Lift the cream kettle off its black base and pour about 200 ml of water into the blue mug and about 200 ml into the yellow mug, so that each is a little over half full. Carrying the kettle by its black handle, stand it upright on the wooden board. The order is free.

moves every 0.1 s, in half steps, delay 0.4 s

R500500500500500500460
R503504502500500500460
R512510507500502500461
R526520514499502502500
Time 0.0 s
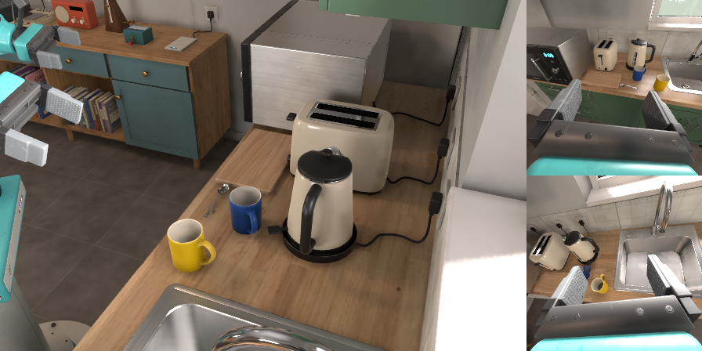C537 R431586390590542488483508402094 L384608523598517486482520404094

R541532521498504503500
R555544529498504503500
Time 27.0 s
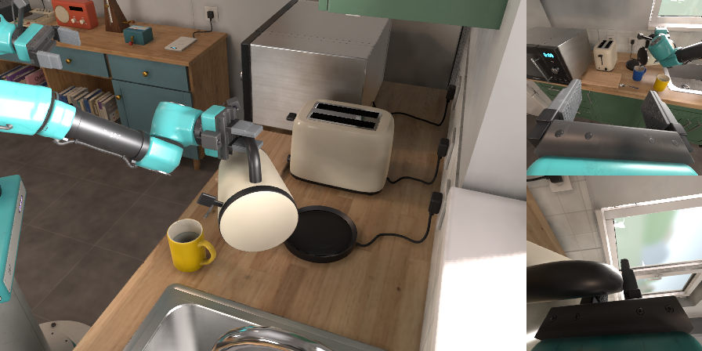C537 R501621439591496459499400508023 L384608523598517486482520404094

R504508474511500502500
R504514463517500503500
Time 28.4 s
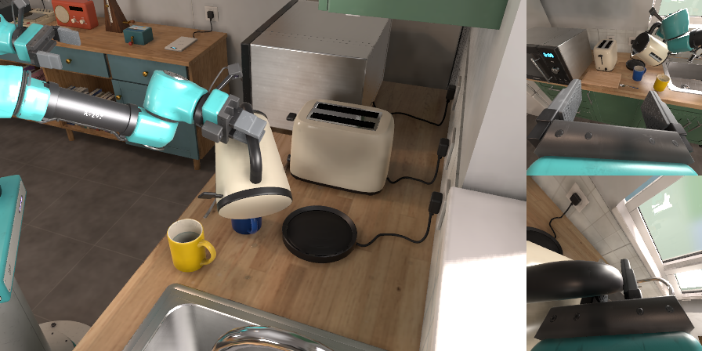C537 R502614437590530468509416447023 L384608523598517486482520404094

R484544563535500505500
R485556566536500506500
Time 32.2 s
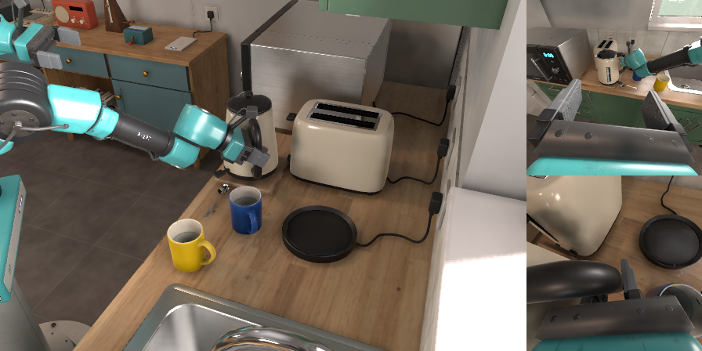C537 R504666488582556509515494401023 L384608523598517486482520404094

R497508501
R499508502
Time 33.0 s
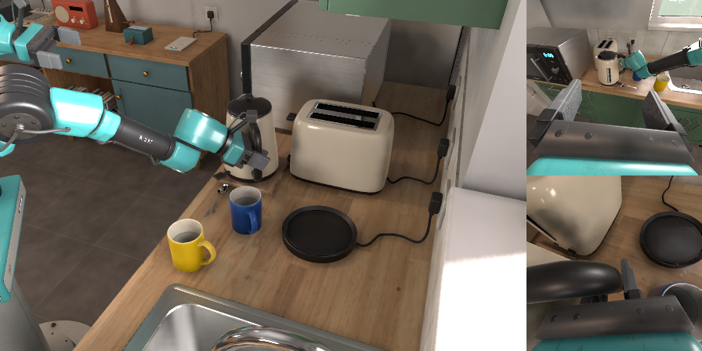C537 R504668488583556510515495401023 L384608523598517486482520404094

R502500501498500499529
hold
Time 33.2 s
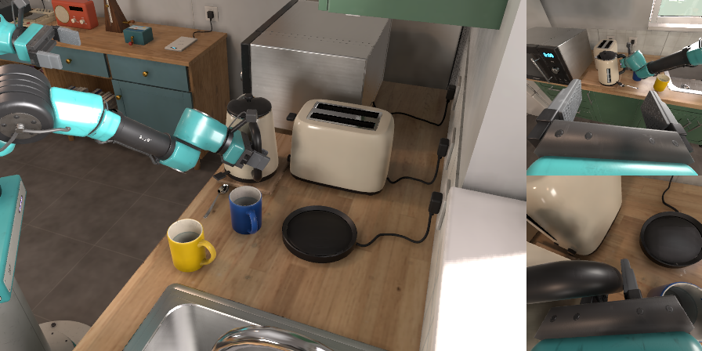C537 R504668488583556509515495401023 L384608523598517486482520404094

hold
R498502499503500502500
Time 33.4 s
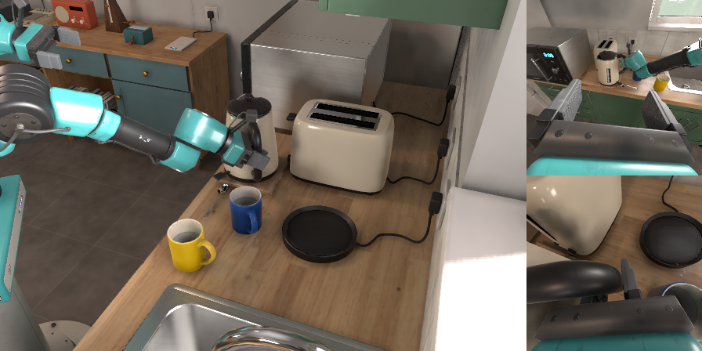C537 R504668488583556509515495401023 L384608523598517486482520404094

hold
hold
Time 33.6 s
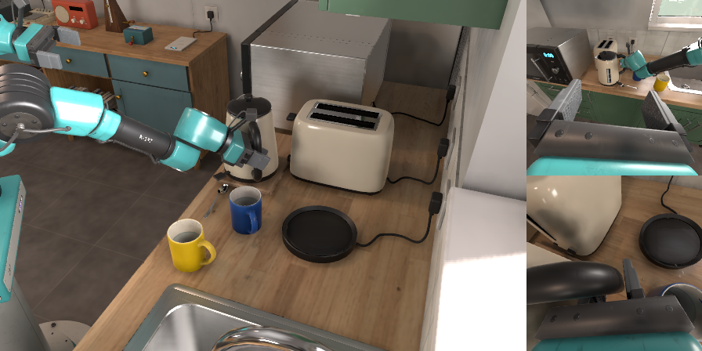C537 R504668488583555508515493401037 L384608523598517486482520404094

hold
hold
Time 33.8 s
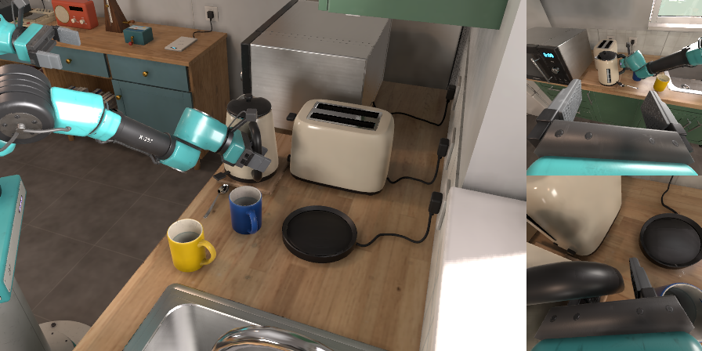C537 R504668488583556509515494401052 L384608523598517486482520404094

R494496501
R486490500
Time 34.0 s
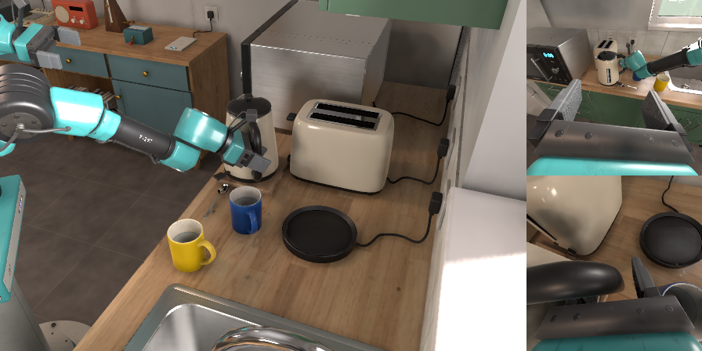C537 R504668488583556509515494401052 L384608523598517486482520404094

R472480496
R460472496
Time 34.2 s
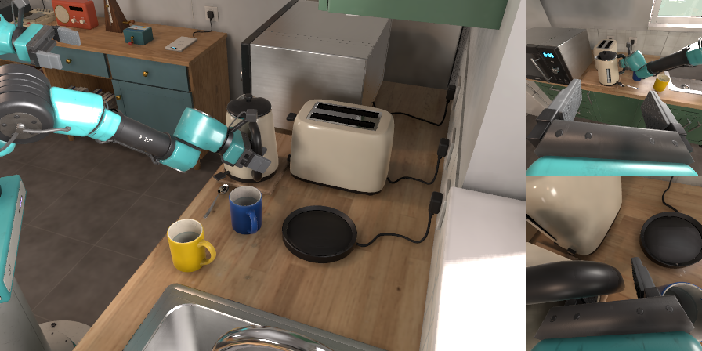C537 R504668488582556509515494401052 L384608523598517486482520404094

R447460495
R439456495
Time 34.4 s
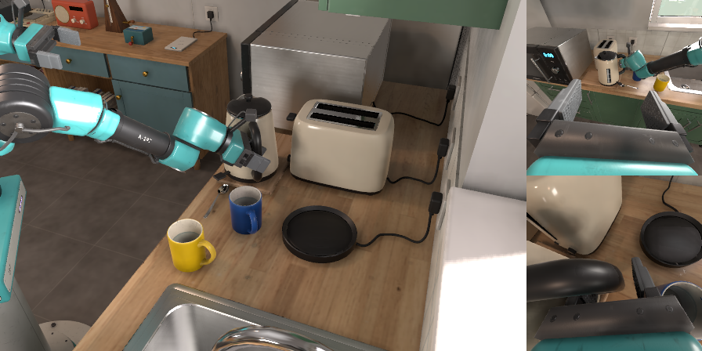C537 R502667488582556509515494401052 L384608523598517486482520404094

R438444494
R439438495
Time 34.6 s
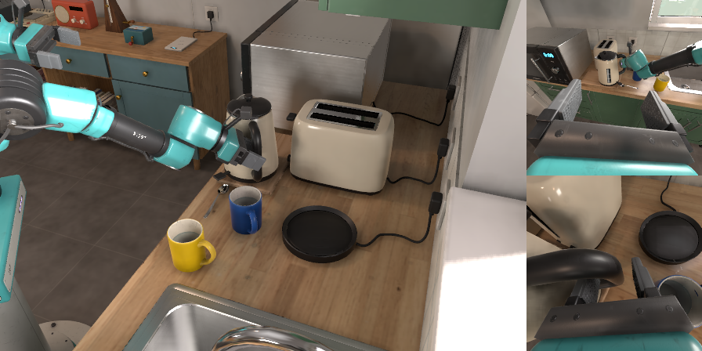C537 R499665488582556509515495401052 L384608523598517486482520404094

R442432494
R448432496
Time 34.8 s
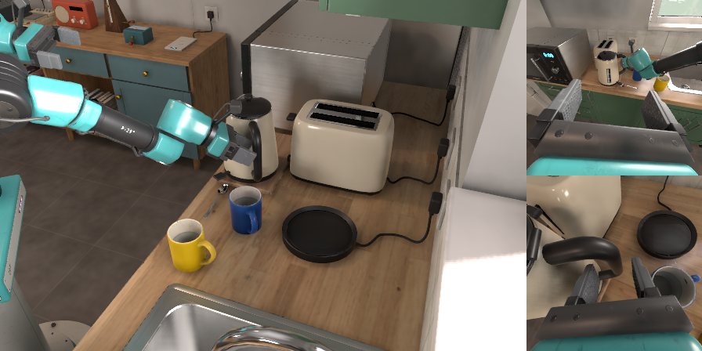C537 R493660487583556509515494401052 L384608523598517486482520404094

R457440497
R466456498
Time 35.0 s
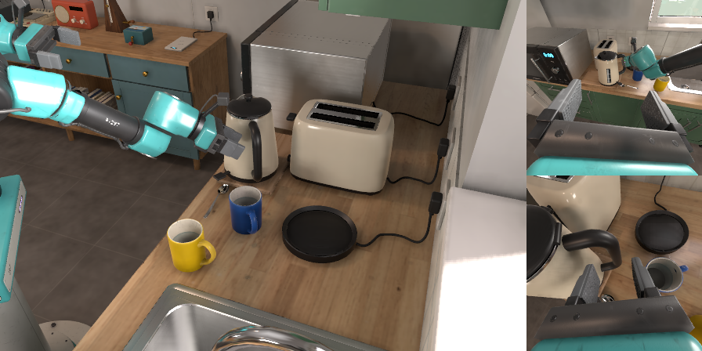C537 R487654486583556509515494401052 L384608523598517486482520404094

R476470497
R487482499
